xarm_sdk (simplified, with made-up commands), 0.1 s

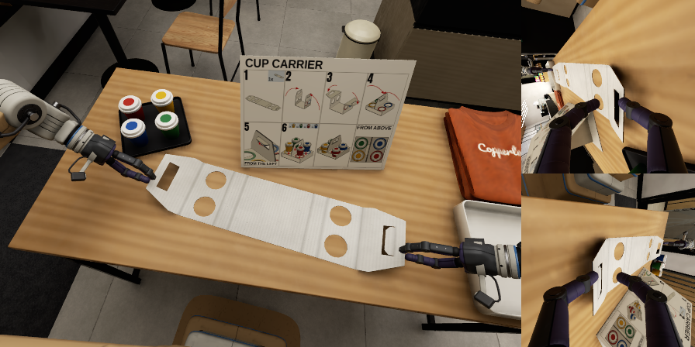R 393 -350 76, 5 77 -64, 4 64 77, 26, tips 0 -23 146, 0 20 147. L 437 294 76, -5 -77 -64, 4 64 -77, 27, tips 0 23 147, 0 -20 147. Base. Camera 179 -38 678, 49 8 -87, 22 -97 3
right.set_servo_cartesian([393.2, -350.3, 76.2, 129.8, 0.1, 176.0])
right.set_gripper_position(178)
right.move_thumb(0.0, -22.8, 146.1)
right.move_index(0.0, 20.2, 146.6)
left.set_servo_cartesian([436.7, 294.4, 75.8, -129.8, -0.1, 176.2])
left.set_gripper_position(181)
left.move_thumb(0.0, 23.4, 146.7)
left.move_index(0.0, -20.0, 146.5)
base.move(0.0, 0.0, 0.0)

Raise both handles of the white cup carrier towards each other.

right.set_servo_cartesian([390.4, -356.7, 78.0, 129.1, 0.1, 176.3])
right.set_gripper_position(141)
right.move_thumb(0.0, -16.7, 144.9)
right.move_index(0.0, 19.9, 147.1)
left.set_servo_cartesian([434.3, 299.7, 77.7, -129.0, -0.1, 175.9])
left.set_gripper_position(137)
left.move_thumb(0.0, 16.4, 144.7)
left.move_index(0.0, -19.7, 147.0)
